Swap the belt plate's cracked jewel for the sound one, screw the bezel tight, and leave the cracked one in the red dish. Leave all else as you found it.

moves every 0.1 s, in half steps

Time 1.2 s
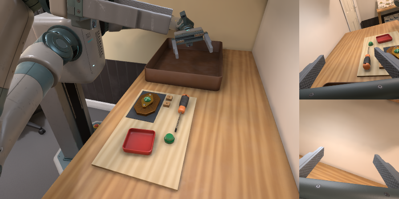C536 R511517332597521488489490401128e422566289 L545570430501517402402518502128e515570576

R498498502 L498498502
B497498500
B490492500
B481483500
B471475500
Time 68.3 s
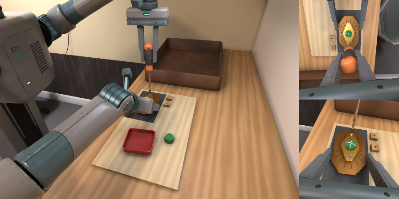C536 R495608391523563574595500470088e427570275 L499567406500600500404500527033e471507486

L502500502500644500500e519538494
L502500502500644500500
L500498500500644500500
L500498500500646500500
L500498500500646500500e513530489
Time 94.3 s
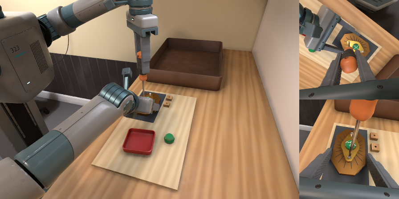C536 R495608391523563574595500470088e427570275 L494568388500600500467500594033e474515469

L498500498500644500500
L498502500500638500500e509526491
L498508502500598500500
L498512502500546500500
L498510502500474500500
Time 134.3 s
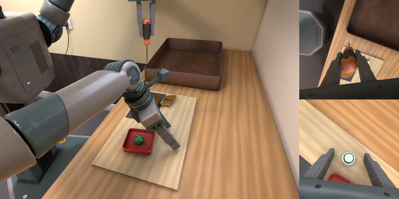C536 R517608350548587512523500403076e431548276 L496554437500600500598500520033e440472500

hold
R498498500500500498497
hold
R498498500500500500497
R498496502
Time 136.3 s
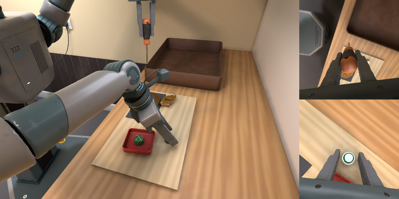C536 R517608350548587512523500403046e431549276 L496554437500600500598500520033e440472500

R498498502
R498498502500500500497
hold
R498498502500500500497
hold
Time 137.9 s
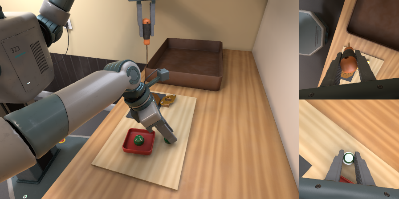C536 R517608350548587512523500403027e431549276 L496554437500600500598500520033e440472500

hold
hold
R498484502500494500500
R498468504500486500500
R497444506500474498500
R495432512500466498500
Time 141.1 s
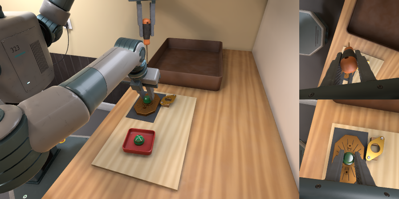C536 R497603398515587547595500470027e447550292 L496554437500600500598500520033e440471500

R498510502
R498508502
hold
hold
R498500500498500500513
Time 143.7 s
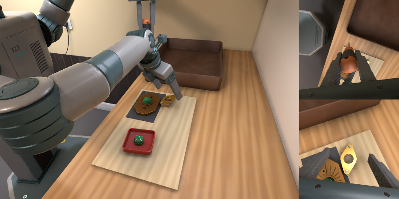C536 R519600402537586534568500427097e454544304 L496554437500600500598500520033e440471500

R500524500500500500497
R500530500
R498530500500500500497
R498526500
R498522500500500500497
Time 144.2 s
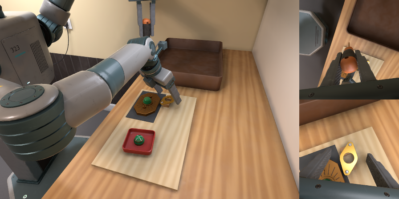C536 R519606402537586534568500427091e455548304 L497554437500600500598500520033e440471500

R498518500
R498512500500500500497
hold
R498500500500500498497
R498500500
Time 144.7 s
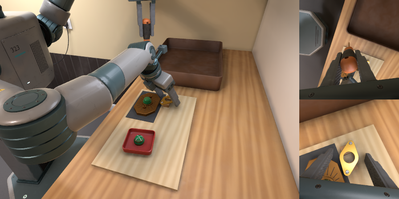C536 R519609402537586534568500427082e455550304 L496554437500600500598500520033e440471500

R498498500500500500497
hold
R498498500500500500497
hold
R498498500500500500497
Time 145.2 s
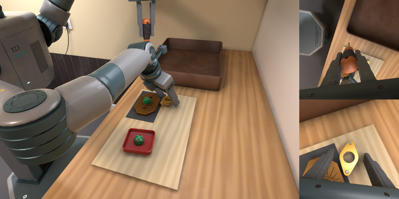C536 R519609402537586534568500427076e454550304 L496554437500600500598500520033e440471500

hold
R500498502500500500497
hold
R498498502498500500497
R498498500
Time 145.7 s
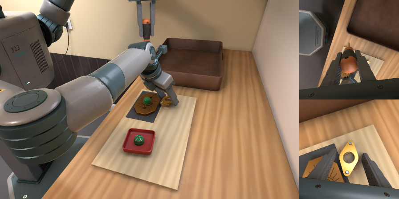C536 R519609402537586534568500427067e455550304 L496554437500600500598500520033e440471500

R498498500500500500497
hold
R498498500500500498497
hold
R498498500500500500497
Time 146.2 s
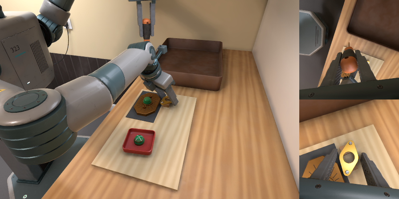C536 R519609402537586534568500427061e455550304 L496554437500600500598500520033e440471500

hold
R498498500500500500497
hold
R498498502500500500497
hold
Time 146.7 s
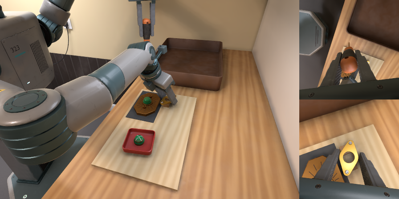C536 R519609402537586534568500427052e455550304 L496554437500600500598500520033e440471500

R498498502500500500497
R498498500
R498498500500500500497
hold
R498498500500500500497
hold
R498498500500500500497
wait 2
R498480500500498500500
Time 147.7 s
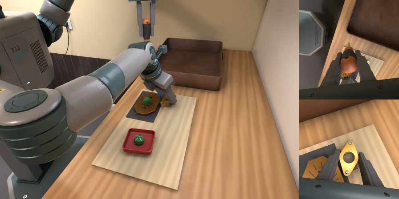C536 R519609402537587534568500427047e455550304 L496554437500600500598500520033e440471500

R498462502500492498500
R494440501500482498500
R486430503500470500500
R466438497500460500500
R442456493500456500500
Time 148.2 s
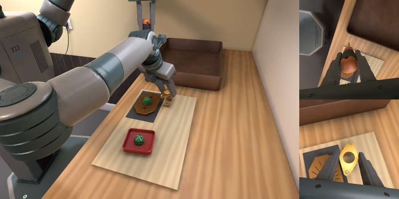C536 R517599402531586539578500437047e453546302 L496554437500600500598500520033e440471500

R421478487500454500500e472498457
R409492484500454500500
R411504482500456500500
R421516485500462502500
R447528489500474502500
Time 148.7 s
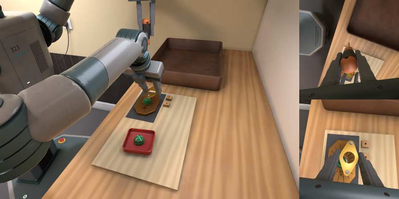C536 R500597399518586547594499465047e447547293 L496554437500600500598500520033e440471500

R470536495
R488528499
hold
hold
hold
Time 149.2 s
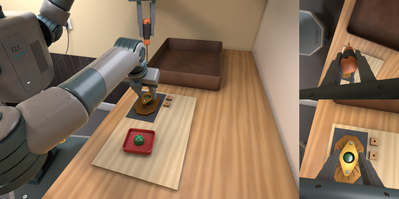C536 R497602398515587548596500470047e446550292 L496554437500600500598500520033e440471500

hold
R498502500
R498506500
R498510500
R498512500
R498512500
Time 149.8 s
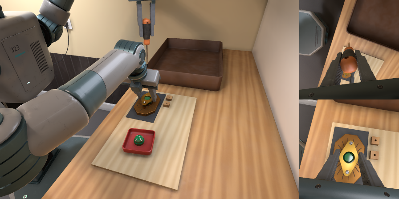C536 R497604398515587548596500470047e446551292 L496554437500600500598500520033e440471500

R498512502
R498512502
R498510502
hold
hold
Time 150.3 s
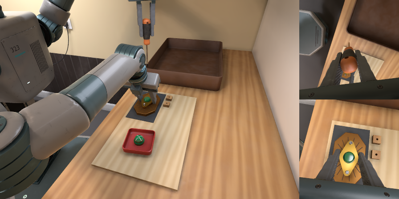C536 R497606398515586548596500470047e446553292 L496554437500600500598500520033e440471500

hold
hold
R498500500500500500540
R498500500500500500540
R500500500498500500540
R500500500498500500517
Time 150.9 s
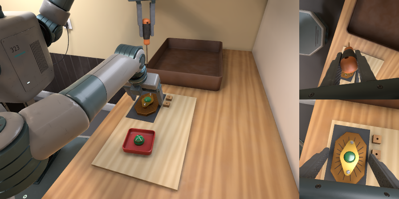C536 R497607398515587548596500470104e446553291 L496554437500600500598500520033e440471500

hold
hold
R496496502502500498500
R496496498506500497500
R497496494512500495500 L498498496
R495496486521500494500 L498500480
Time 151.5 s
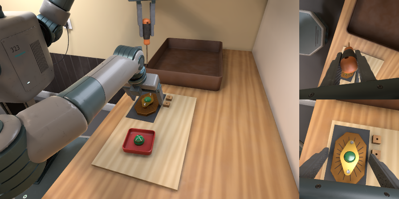C536 R497607398516585550596500470104e445554290 L496554437500600500598500520033e440471500

R494494481529500491500 L496504459500502500500
R490494477535500489500 L494508429500506500500
R490494475537500489500 L492510405500508498500
R492494477535500489500 L492512387500508498500
R494500481529500491497 L491514377500508500500
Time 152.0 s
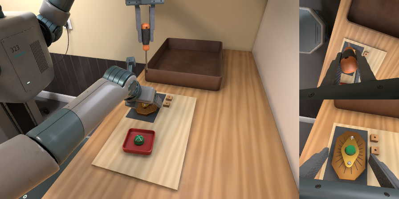C536 R495606393521570568596500470104e433564278 L496556423500600501599500516033e443472488

R495508488521500494497 L491514375498508500500
R496516496 L491516373498510500500
R496514500 L493516375498510500500
R498508502502500498460 L493518381498510500500
R498502502500500500460 L493524403
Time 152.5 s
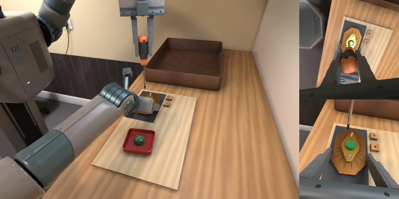C536 R495608391523563574596500470087e427569275 L495559396499600501600500510033e448476466

R498500502500500500490 L492532431498506498500
R498500502500500500490 L495536463
R498500502500500500490 L497534486
L498522498
hold
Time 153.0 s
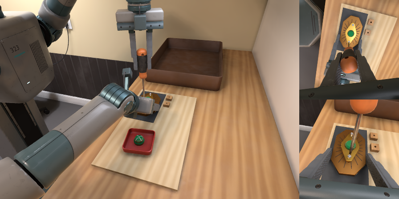C536 R495608391523563574596500470088e427569275 L494566387500600500600500507033e450480458

hold
hold
L500500502
L500504502
L500510502
L500514502
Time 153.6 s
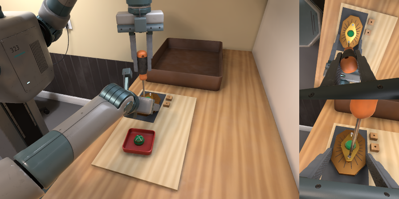C536 R495608391523563574595500470088e427569275 L494567387500600500600500507033e450481458

L498514502500506500500
L496510502500546500500
L496506502500590500500
L496504504500624502500
L496504504498640502500
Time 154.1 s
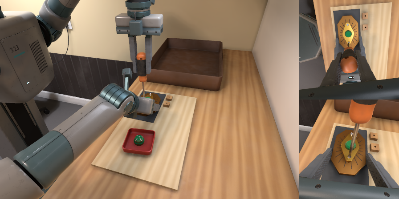C536 R495608391523563574595500470088e427569275 L494569387500600501595500468033e454484460

L495504506498644502500
L495504506498646502500
L497504506498646502500e538548526
Re502496500 L497504508498646502500
L497504508498646502500
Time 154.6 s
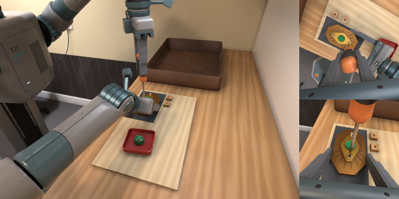C536 R495608391523563574595500470088e427569274 L493569387500600501520501402033e462493466

L499504508498646500500
L499504506498646500500
L501504506498646502500
L502504504500646502500
L504504504500646502500e526548506
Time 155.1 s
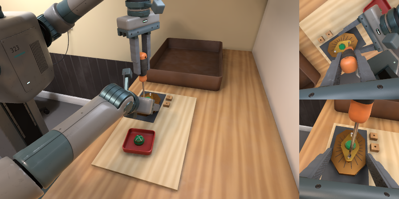C536 R495608391523563574595500470088e427569274 L493569388500600501425501433033e468502469

L504504504498646502500
L504504504498646502500
L504504502498646500500
L504504502498646500500
L502504500498646500500e516538497
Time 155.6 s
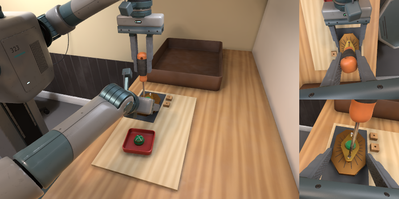C536 R495608391523563574595500470088e427569274 L494569388500600501405500531033e472510470

L502504500498646500500
L502504498500646500500
L502504498500646500500
L500504496500646500500
L500504498498638500500
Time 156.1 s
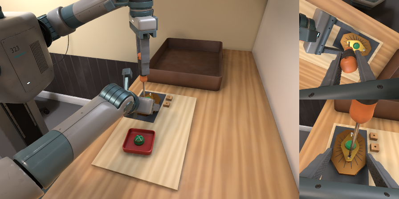C536 R495608391523563574595500470088e427569274 L495569388500600501479499598033e474517469

L500504500498600500500
hold
hold
hold
L498504502500502500500
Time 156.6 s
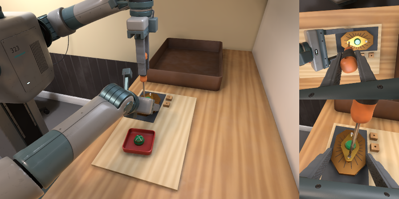C536 R495608391523563574595500470088e427569274 L495569388500600500522500597033e475519468

hold
hold
L500496502
L500488502500492500500
L500488504498454500500e496484500
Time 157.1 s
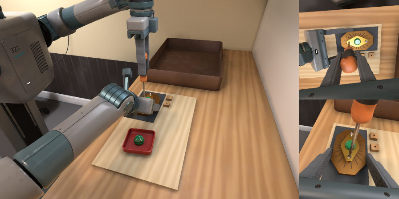C536 R495608391523563574595500470088e427569274 L495569387500600501522500598033e475519468

L498488504498410498500e492474503
L497494506500376500500e490472505
L497496508500362500500
L495496506500356500500
L495496506500356500500
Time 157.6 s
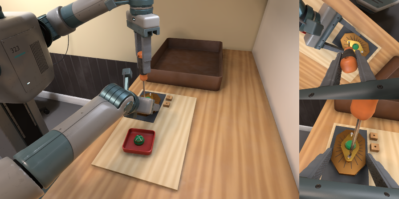C536 R495608391523563574595500470088e427569274 L495568388500600500445499583033e473513469

L495498506498356500500
L493498505498356500500e488468503
L494498503500356500500
L494496503500356500500
L494498501500356500500
